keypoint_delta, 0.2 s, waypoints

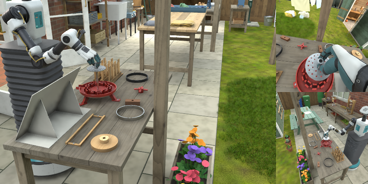R -263 519 1619, 23 91 34, 85 -2 -53, 16, tips 16 31 124, 24 63 125, 7 61 125, -10 43 56, -22 42 51. Base. Camera 1509, 0 40 92, 100 1 0

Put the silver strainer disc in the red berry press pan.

R499528500514499493488500509t503516495i498490496m500493497r500500500l501499501 B500500500
